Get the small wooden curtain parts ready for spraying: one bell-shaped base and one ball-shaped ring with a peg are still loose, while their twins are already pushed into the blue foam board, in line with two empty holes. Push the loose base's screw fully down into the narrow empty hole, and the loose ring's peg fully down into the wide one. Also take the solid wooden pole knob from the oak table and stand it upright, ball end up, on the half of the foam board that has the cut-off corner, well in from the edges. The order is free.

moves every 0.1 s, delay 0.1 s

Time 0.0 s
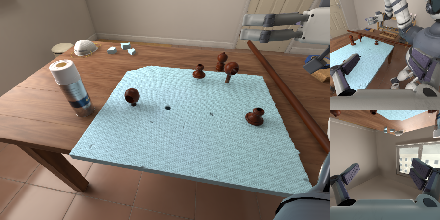C546 R553529347438521576422494438120e537474296 L449523275594525524527491404120e389513193

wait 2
R499502502500500502500
R496504506499500504500
R494507509498500506500
R491509512498501509500
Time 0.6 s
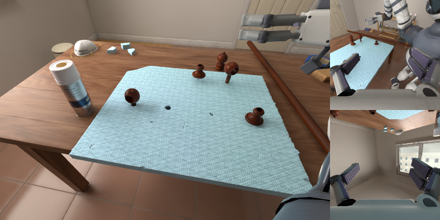C546 R552530348438519576422492438120e538474297 L449523275594525524527491404120e389513193

R489511515497501512500e505508512
R487514517496502514500e506510515
R485516519496502517500e508512517
R482517520495503521500e511513517
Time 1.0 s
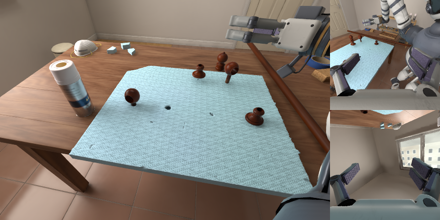C546 R547535355436512576424476440120e540477302 L449523275594525525527491404120e389513193

R481519520494504523500e511515518
R480519520493506526500e512517518
R480520520492507528500e513519519
R481520519491508530500e513520518
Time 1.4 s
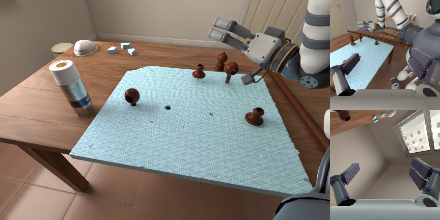C546 R539542364439496579435446447120e545484310 L449523275594525525527491404120e389513193

R482519518490510533500e514520517
R484519516488512535500e515521515
R486517514487513537500e516522514
R490516512487514537500e516522512
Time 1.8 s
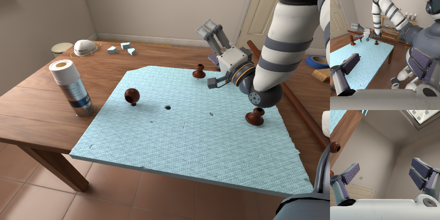C546 R531550372457483589463414465120e552493318 L449523275594525525527491404120e389513193

R493516510486515539500e517523511
R496516508486516538500e518522509
R498514505485517538500e519520506
R500515502485517538500
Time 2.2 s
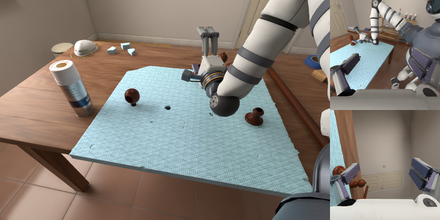C546 R527557377489485598513402487120e559503323 L449523275594525525527491404120e389513193

R501512500486517537500
R502511498486516535500
R502510496486516534500e520517500
R502507494487516532500e521517499
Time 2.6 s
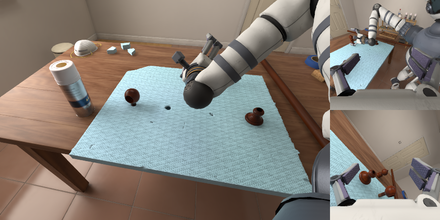C546 R528563377517509598562422497120e566510324 L449523275594525524527491404120e389513193

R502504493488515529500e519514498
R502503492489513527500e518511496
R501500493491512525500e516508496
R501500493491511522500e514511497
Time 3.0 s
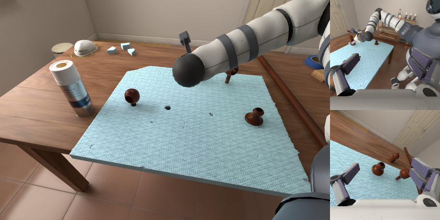C546 R529565374528538588589456490120e575516324 L449523275594525524527491404120e389513193

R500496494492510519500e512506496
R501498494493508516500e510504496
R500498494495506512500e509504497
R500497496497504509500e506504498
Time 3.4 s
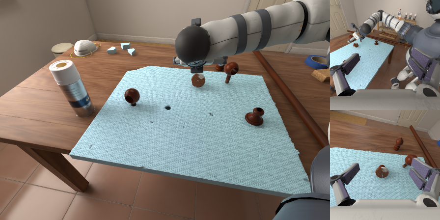C546 R529564371526556578596483480120e580520322 L449523275594525524527491404120e389513193

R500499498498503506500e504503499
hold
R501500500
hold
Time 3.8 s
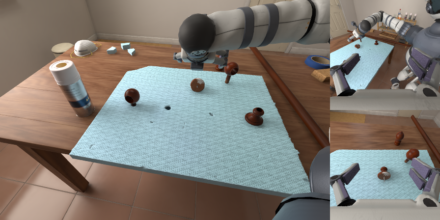C546 R529564370524562575597491476120e582521321 L449523275594525524527491404120e389513193

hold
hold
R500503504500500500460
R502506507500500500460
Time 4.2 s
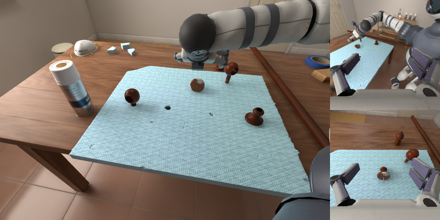C546 R529563370524561575597491476120e582521321 L449523275594525524527491404120e389513193

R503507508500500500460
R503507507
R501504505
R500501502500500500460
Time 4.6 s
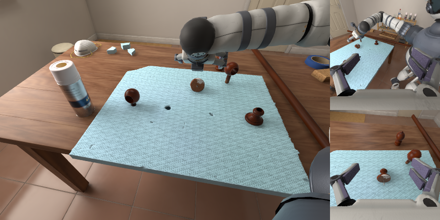C546 R530566373524561575597491476117e583522321 L449523275594525524527491404120e389513193

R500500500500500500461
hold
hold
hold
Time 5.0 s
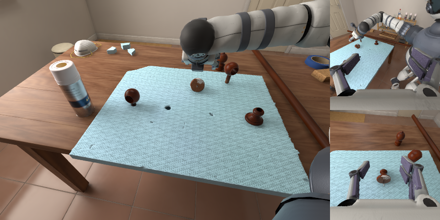C546 R530567373525561575597491476063e583522321 L449523275594525524527491404120e389513194

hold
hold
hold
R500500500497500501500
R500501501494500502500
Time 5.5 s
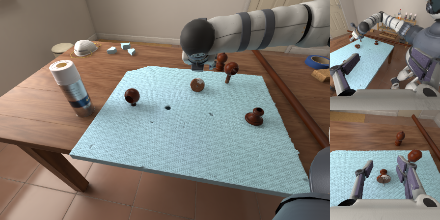C546 R530567373524562575597491476061e583522321 L449523275594525524527491404120e389513193

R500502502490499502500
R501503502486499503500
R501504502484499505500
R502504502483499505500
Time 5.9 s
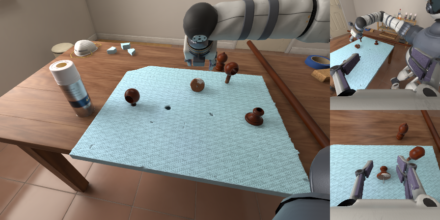C546 R530568374521575563597491478061e583522321 L449523275594525524527491404120e389513193

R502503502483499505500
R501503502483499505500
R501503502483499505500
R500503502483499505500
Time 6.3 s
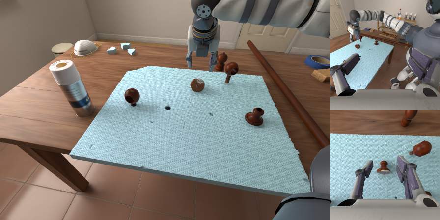C546 R531569375514590542598493482061e583521321 L449523275594525524527491404120e389513193

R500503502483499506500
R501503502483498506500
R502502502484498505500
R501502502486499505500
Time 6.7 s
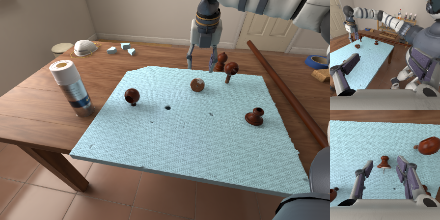C546 R531571376505598517599497486061e580520322 L449523275594525525527491404120e389513193

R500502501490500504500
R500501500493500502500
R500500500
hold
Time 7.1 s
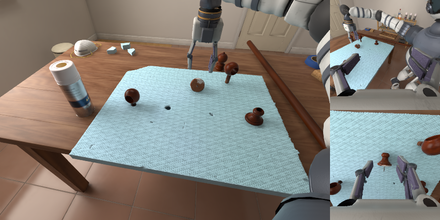C546 R531571376501600503599500486061e576520324 L449523275594525525527491404120e389513193

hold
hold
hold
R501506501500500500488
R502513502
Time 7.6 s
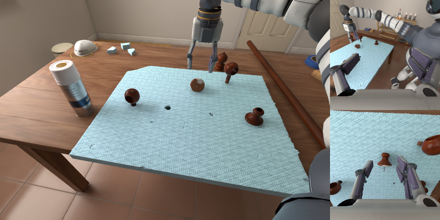C546 R531571376501600503599500486061e575520324 L449523275594525524527491404120e389513194

R502520502
R501525502500501501500
R501528502
R500526501
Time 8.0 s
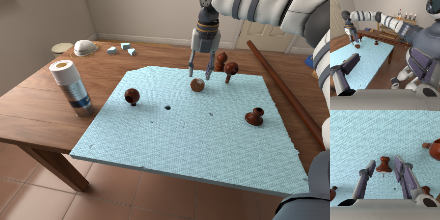C546 R532581377501600502599500486049e576523325 L449523275594525524527491404120e389513194

R500521500
R501514500
R501507500
R500502500
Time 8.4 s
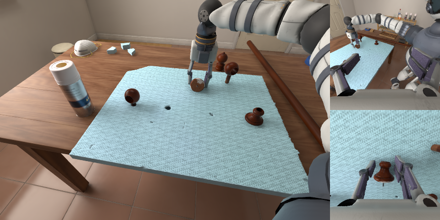C546 R532589378500600503599500485049e576526325 L449523275594525524527491404120e389513193

hold
R500500500500500500460
R500500500500500500460
R500500500500500500460
hold
R500500500500500500460
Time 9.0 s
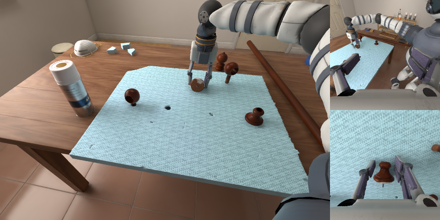C546 R532589378500600503599500485047e576526325 L449523275594525524527491404120e389513194

R500500500500500500470
hold
hold
hold
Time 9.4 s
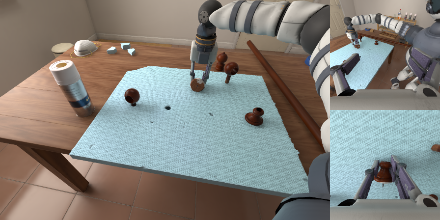C546 R532589378500600503599500485029e576526325 L449523275594525524527491404120e389513194

hold
R500492500
R500483499501500499500
R500482496506499498500
R501486494512499498500
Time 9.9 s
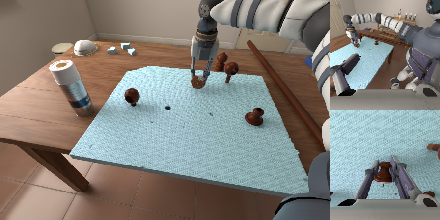C546 R532584377501600505599500486029e576525325 L449523275594525524527491404120e389513193

R501489493515499497500
R501492492516498497500
R501495492517498497500
R501496491517498497500
